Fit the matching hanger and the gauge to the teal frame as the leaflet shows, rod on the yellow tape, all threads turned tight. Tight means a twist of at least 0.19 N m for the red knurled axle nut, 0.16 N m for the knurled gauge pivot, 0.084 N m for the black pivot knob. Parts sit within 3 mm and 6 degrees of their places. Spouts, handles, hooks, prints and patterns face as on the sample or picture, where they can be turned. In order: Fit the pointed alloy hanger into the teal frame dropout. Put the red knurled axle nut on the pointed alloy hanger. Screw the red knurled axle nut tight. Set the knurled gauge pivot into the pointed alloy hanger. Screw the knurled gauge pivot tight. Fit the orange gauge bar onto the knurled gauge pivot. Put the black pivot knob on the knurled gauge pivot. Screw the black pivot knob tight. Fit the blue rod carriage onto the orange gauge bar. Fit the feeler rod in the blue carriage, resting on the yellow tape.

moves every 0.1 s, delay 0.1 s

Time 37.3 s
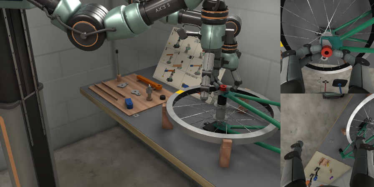C526 R542575419500600500531500595126t500425646i512574647m488574647e469543435 L576619500500600500572500431023t500520630i512480631m488480631e503541527

Li500503500m500506500
L498498501500502500500t500501499i500501499m500501499
L498498500500518500500t500497498i500502498m500502498
L498498500500540500500t500494497i500504497m500503497
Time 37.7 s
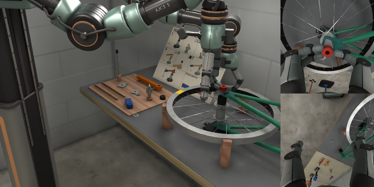C526 R542575419500600500531500595126t500425646i512574647m488574647e469543435 L576619500500600500581500441022t500522630i512483631m488484632e502541527

L498498500500552500500t500497499i500503499m500502499
L498498500500556500500t500497499i500503498
L498498500499557500500t500497499i500504498m500503498
L498498500499558500500t500496499m500504498
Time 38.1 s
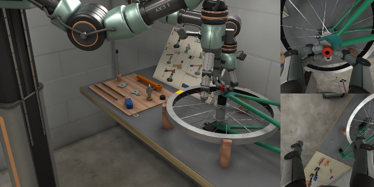C526 R542575419500600500531500595126t500425646i512574647m488574647e469543435 L576619500499600500526501403020t500520629i512483631m488484631e503541527

L497498500500557500500t500495498i500506497
L497498500500557500500
L497498500500557500500t500494498i500507498m500506498
L497498500500556500500
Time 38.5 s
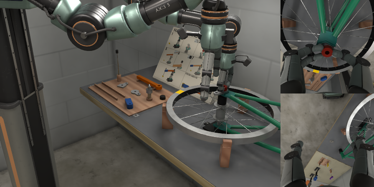C526 R542575419500600500531500595126t500425646i512574647m488574647e469543435 L576619501499600500444500417019t500520629i512483630m488484630e502541527

L497498500500558500500
L497499500499557500500i500507497m500506497
L497499500499557500500
L497499500500556500500
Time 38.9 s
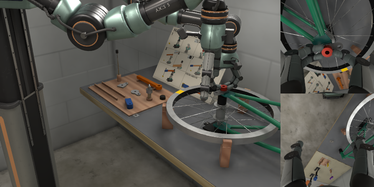C526 R542575419500600500531500595126t500425646i512574647m488574647e469543435 L576619501500600500401500486019t500520629i512484631m488484631e502542528

L496499500501558500500
L496499500501557500500
L496499501500556501500
L497499501500557501500
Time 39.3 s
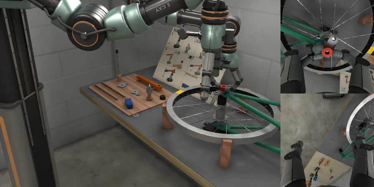C526 R542575419500600500531500595126t500425646i512574647m488574647e469543435 L576619501500600500430500571019t500520629i512484631m488484631e502542528

L497499501500558500500
L497499501500557500500
L497499501500557500500
L497499501501557500500
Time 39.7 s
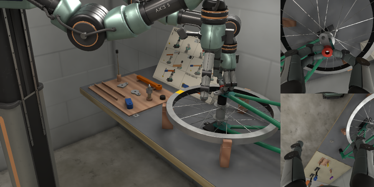C526 R542575419500600500531500595126t500425646i512574647m488574647e469543435 L576619500500600499497501600019t500520629i512484631m488484631e502542528

L497499501501558500500
L497499501500558500500
L498499501500556500500
L498499501500557499500
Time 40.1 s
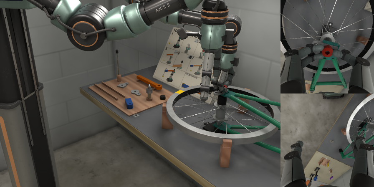C526 R542575419500600500531500595126t500425646i512574647m488574647e469543435 L576619500499600500573501569019t500520629i512484631m488485631e503541527

L498498501500557499500
L498498501500547500500
L498499501500525500500
hold
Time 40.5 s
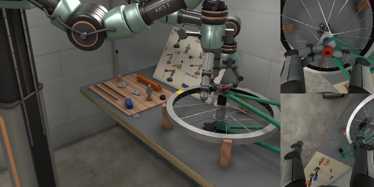C526 R542575419500600500531500595126t500425646i512574647m488574647e469543435 L576619500499600500600501498019t500520629i512484631m488485631e503541527

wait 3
Lt500497499i500504499m500503499
Lt500499500i500501500m500501500
L498498501500499500500t500501500i500499500m500499500
L498499501500495500500t500503500i500497500m500497500
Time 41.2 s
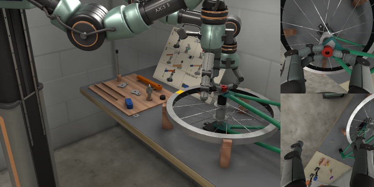C526 R542575419500600500531500595126t500425646i512574647m488574647e469543435 L576619500500600500600500491019t500520629i512484631m488484631e503541527

L498499501500476500500t500504500i500496500m500496500
L498498501500455499500t500506500i500493500m500492500
L498497501500446499500t500503500
L497498501500444500500t500501500m500496500
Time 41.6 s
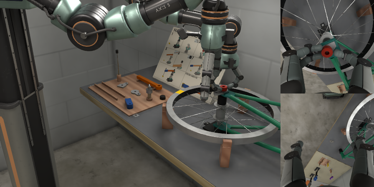C526 R542575419500600500531500595126t500425646i512574647m488574647e469543435 L576619501500600500597500526027t500524630i512480631m488480631e503541527

L497498501500443500500
L497498500500443500500i500500499
L497499500500442500500
L497498501500442500500
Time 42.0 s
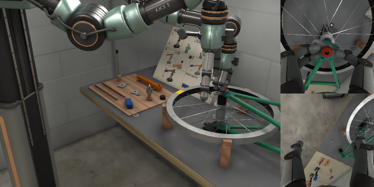C526 R542575419500600500531500595126t500425646i512574647m488574647e469543435 L576619501500600500546500589032t500525629i512476631m488476631e503541527

L497498501500444500500
L497498501500443500500
L498498501500444499500
L498499501500444499500
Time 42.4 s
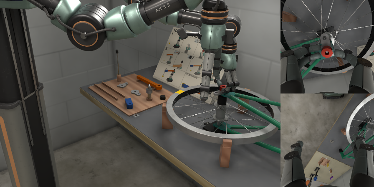C526 R542575419500600500531500595126t500425646i512574647m488574647e469543435 L576619501500600500454500589032t500525629i512476630m488476631e502542528

L497499500500444500500
L497498500500443500500
L498498500500444500500
L497498500500443500500
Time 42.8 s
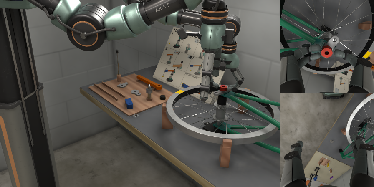C526 R542575419500600500531500595126t500425646i512574647m488574647e469543435 L575619501500600500407500536032t500525629i512476630m488476631e502542528

L498498500500442500500
L498499500500443500500
L498498500500443500500
L498498501500443500500
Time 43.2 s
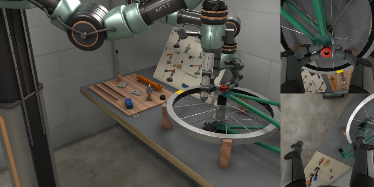C526 R542575419500600500531500595126t500425646i512574647m488574647e469543435 L575619500500600500411500454032t500525629i512476630m488476631e503541527

L498498501500443500500
L498498501500443499500
L498498500501443500500
L497499500500442500500
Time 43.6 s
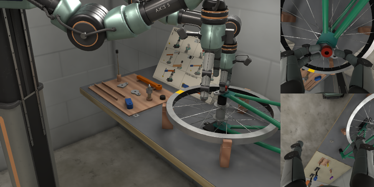C526 R542575419500600500531500595126t500425646i512574647m488574647e469543435 L576619500500600500475500403032t500525629i512476630m488476631e502542527

L498498500500442500500t500497500i500502500m500503499
L498499501500444500500t500495500i500505500m500506499
L499497501500444500500t500495500m500505500
L498498502500459500500i500505500m500505500
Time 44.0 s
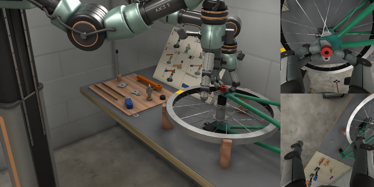C526 R542575419500600500531500595126t500425646i512574647m488574647e469543435 L576619500499600500556500417028t500523629i512478630m488478630e503541527

Lt500497500i500505500m500505500
Li500505500m500505500
Lt500501500i500500501m500501500
L497498500500517500500t500499498i500501499m500502499
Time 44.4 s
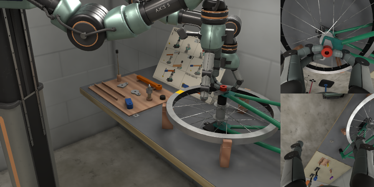C526 R542575419500600500531500595126t500425646i512574647m488574647e469543435 L576619500499600500581500442020t500520630i512483631m488483631e503541527

L497499500500540500500t500496497i500503498m500503498
L498499500500554499500t500494496i500505497m500504497
L498498500500556499500t500495498m500504498
L497498500500557500500t500494498i500506498m500506498
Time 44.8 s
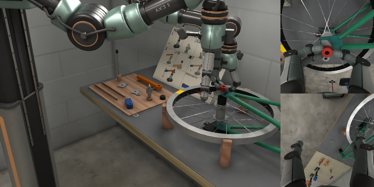C526 R542575419500600500531500595126t500425646i512574647m488574647e469543435 L576619500500600500545500411019t500520629i512483630m488484630e503541527

L497498500500558500500
L497498500500558500500
L497498500500557500500
L497498500499557500500
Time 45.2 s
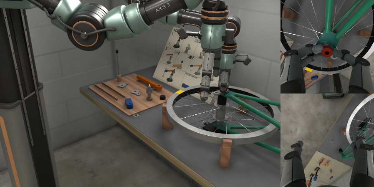C526 R542575419500600500531500595126t500425646i512574647m488574647e469543435 L576619500500600500463500407019t500519629i512483631m488484631e502541527

L497498500499558500500
L497498500500557500500
L497498500500556500500
L497498500500557500500
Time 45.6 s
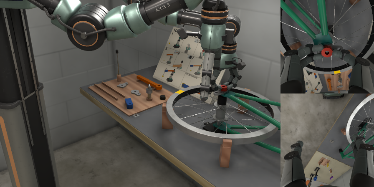C526 R542575419500600500531500595126t500425646i512574647m488574647e469543435 L576619501500600500406500466019t500519629i512483631m488484631e502542527

L497498500500557500500
L497498500500557500500
L497498501500556500500
L497498501500557500500
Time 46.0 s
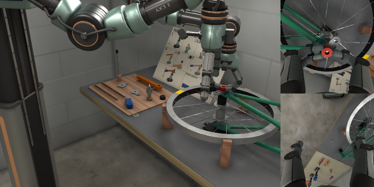C526 R542575419500600500531500595126t500425646i512574647m488574647e469543435 L576619501500600500411500546019t500519629i512483631m488484631e502542528

L497498501500558500500
L497498501501557500500
L497498501501557500500
L497498501500557500500
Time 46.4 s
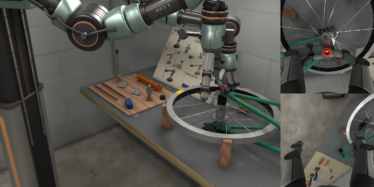C526 R542575419500600500531500595126t500425646i512574647m488574647e469543435 L576619501500600500476500597019t500519629i512483631m488484631e502542528

L497498501500556500500
L497498501500557500500
L497498500501557500500
L498498501500558500500
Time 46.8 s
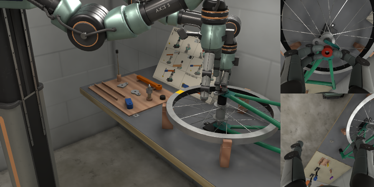C526 R542575419500600500531500595126t500425646i512574647m488574647e469543435 L576619500500600500556501583019t500520629i512484631m488484631e502542528

L498498501500557500500
L498498501500557499500
L498498500500546499500
L498498501500524500500
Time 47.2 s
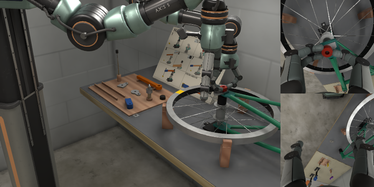C526 R542575419500600500531500595126t500425646i512574647m488574647e469543435 L576620500499600500599501512019t500520629i512484631m488484631e503541527

Li500506496
hold
L498498501500500499500
hold
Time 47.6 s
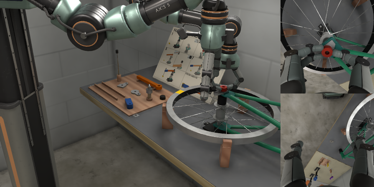C526 R542575419500600500531500595126t500425646i512574647m488574647e469543435 L576620500499600500600501491019t500520629i512483631m488484631e503541527

hold
Lt500497499i500504498m500503498
L498498501500499500500t500499500i500501500m500501500
Lt500501500i500499500m500499500
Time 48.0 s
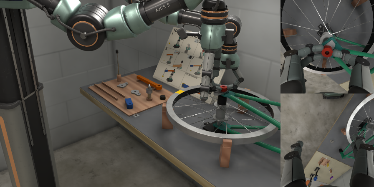C526 R542575419500600500531500595126t500425646i512574647m488574647e469543435 L576620500500600500600500491019t500520629i512483631m488484631e503541527

L498498501500495500500t500503500i500497500m500497500
L498498501500476500500t500504500i500496500m500496500
L497498501500455499500t500506500i500494500m500492500
L497499501500445499500t500503500m500494500
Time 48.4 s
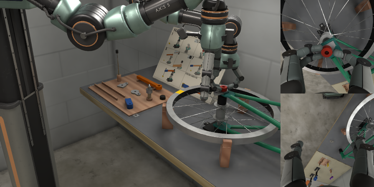C526 R542575419500600500531500595126t500425646i512574647m488574647e469543435 L576619501500600500597500525027t500524630i512479631m488480631e503541527

L497499500500443500500
L497498501500443500500
L497498501500444500500
L497498501500444500500
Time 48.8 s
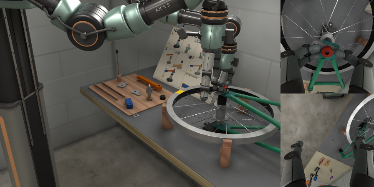C526 R542575419500600500531500595126t500425646i512574647m488574647e469543435 L576620501500600500555500584032t500525630i512476631m488476631e503541527

L497498501500443500500
L497499501500443500500
L497499501500442500500
L497498500500443500500
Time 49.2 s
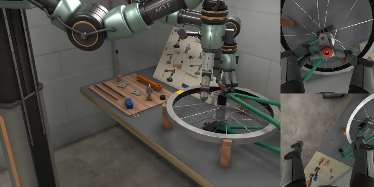C526 R542575419500600500531500595126t500425646i512574647m488574647e469543435 L576620501499600500474500596032t500525630i512476631m488476631e503541527

L497498500500444500500
L497498500500444500500
L497498501500442499500
L497498501500443499500
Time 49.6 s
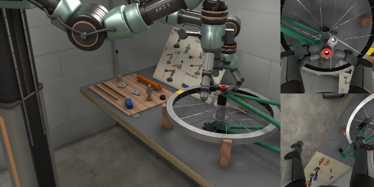C526 R542575419500600500531500595126t500425646i512574647m488574647e469543435 L575619500499600500410500545032t500525630i512476631m488476631e503541527

L498499500500444500500
L499498500500443500500
L498498500500443500500
L497499500500444500500
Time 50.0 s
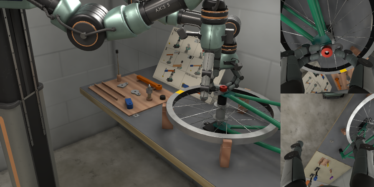C526 R542575419500600500531500595126t500425646i512574647m488574647e469543435 L576620500500600500407500463032t500525630i512476631m488476631e502541527

L498498500500443500500
L498498500500444500500
L498498501500443500500
L498498501500444500500
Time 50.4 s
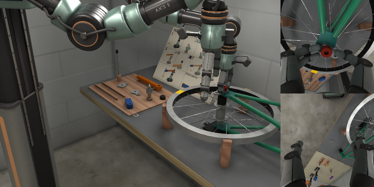C526 R542575419500600500531500595126t500425646i512574647m488574647e469543435 L575620500499600500465500406032t500525630i512476631m488476631e503541527

L498498501500443500500
L498498501501443500500t500495500i500503500m500503500
L498498501501443500500t500493500i500505500m500506500
L498498500500444499500i500505500
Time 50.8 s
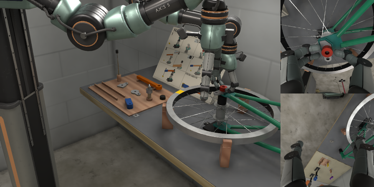C526 R542575419500600500531500595126t500425646i512574647m488574647e469543435 L576620500499600500547501412029t500523630i512477631m488477631e503541527

L498498501500460499500i500505500m500506500
L498498501500483500500t500503500i500505500m500506500
Li500501500m500506500
L497498501500502500500t500501499i500501499m500501499
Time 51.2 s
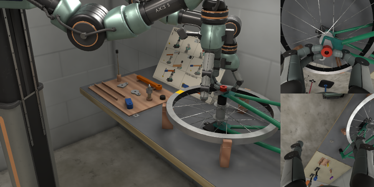C526 R542575419500600500531500595126t500425646i512574647m488574647e469543435 L576620500500600500582500442021t500521630i512482631m488483631e503541527

L498498500500518500500t500497498i500502498m500502498
L498498500500540500500t500494497i500504497m500503497
L498498500500553500500t500496499i500503499m500502499
L498498500500556500500i500504499m500503498
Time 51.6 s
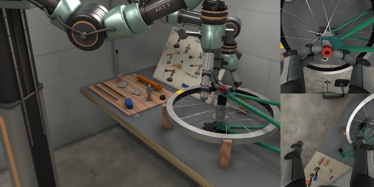C526 R542575419500600500531500595126t500425646i512574647m488574647e469543435 L576620500499600500545501411020t500520629i512483630m488484630e503540527

L498498500499557500500t500497499m500504498
L498498500499557500500t500496498i500505498
L498498500499557500500t500495498i500506498m500505498
L497498500500558499500
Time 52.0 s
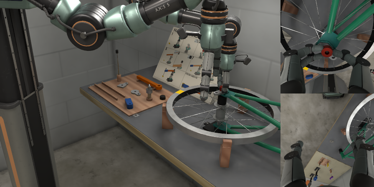C526 R542575419500600500531500595126t500425646i512574647m488574647e469543435 L576620500499600500474500403020t500520629i512483631m488484631e503540527

L497498500500558499500
L497498500500557500500
L497498500500557501500m500505497
L497498500500557501500
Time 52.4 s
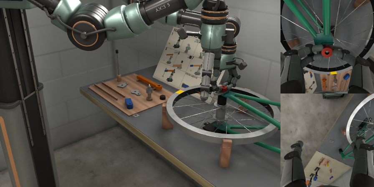C526 R542575419500600500531500595126t500425646i512574647m488574647e469543435 L576620501500600500411500455019t500520629i512483631m488484631e502542527

L497498500500558500500
L497498500500558500500
L497498500500557500500
L497498500500557500500
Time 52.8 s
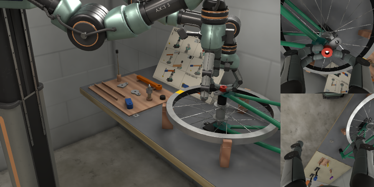C526 R542575419500600500531500595126t500425646i512574647m488574647e469543435 L576620501500600500407500538019t500520629i512483631m488484631e502542527

L497498500500556500500
L497498500500558500500
L497498501500557500500
L497498501500557500500
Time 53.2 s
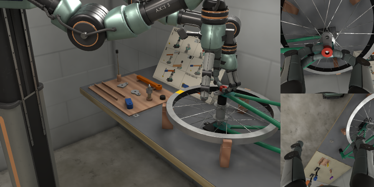C526 R542575419500600500531500595126t500425646i512574647m488574647e469543435 L576620501500600499477501597019t500520629i512483631m488484631e502542528

L497498501501556500500
L497498501501557500500
L497498501500557500500
L497498501500557500500
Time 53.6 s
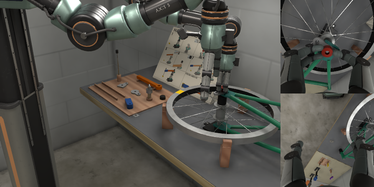C526 R542575419500600500531500595126t500425646i512574647m488574647e469543435 L576620500500600500547500588019t500520629i512483631m488484631e503541527

L497498501500558500500
L497498501500557500500
L498498501500557500500
L498498501500546499500
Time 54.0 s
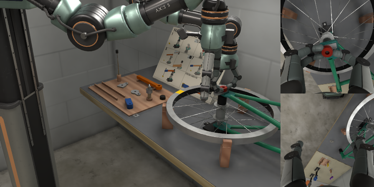C526 R542575419500600500531500595126t500425646i512574647m488574647e469543435 L576620500499600500597501523019t500520629i512483631m488484630e503540527

L498498501500524499500
Lt500496498i500505497m500504498
L498498501t500497499i500504498m500503499
L498498501499500500500
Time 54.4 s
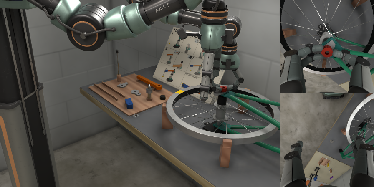C526 R542575419500600500531500595126t500425646i512574647m488574647e469543435 L576620500500600501600500491019t500520629i512483631m488484630e503540527

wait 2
Lt500498499i500502499m500502499
Lt500499500i500501500m500501500
L498498501500499500500t500501500i500499500m500499500
L498498501500495500500t500503500i500497500m500497500
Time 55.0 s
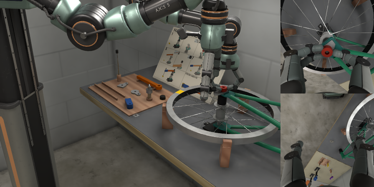C526 R542575419500600500531500595126t500425646i512574647m488574647e469543435 L576620500500600500600500491020t500520629i512483631m488484631e503540527

L497498501500475500500t500504500i500496500m500496500
L497498501500454500500t500505500i500494500m500493500
L497499501500445500500t500503500
L498498501501443500500t500501500
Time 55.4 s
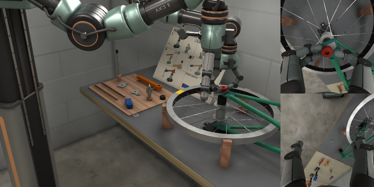C526 R542575419500600500531500595126t500425646i512574647m488574647e469543435 L576620500499600500596501527028t500524629i512479631m488480631e503541527

L497498501501443500500
L497498500500443499500
L496499501500443500500
L497498501500442500500
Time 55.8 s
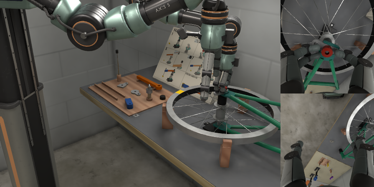C526 R542575419500600500531500595126t500425646i512574647m488574647e469543435 L576620501500600500534500594032t500525629i512476631m488476631e503541527

L498498501500442500500
L497498501500443500500
L497498501500442499500
L497498500500443499500
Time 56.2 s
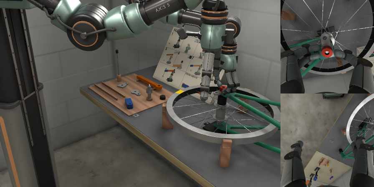C526 R542575419500600500531500595126t500425646i512574647m488574647e469543435 L576620501499600500460500592032t500525629i512476631m488476631e503541527

L497498500500441500500
L498498500500443500500
L498499500500443500500
L497499500500442500500
